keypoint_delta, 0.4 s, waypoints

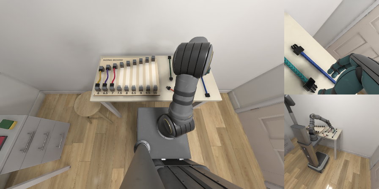R 405 550 413, 0 100 0, 100 0 -8, 37, tips 13 15 105, 18 64 106, 4 64 105. Base. Head 0 66. Camera 1415, 0 91 41, 100 0 0

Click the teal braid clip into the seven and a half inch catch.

R499513506501500500501500500t500500500i500500500m500500500 B500500500
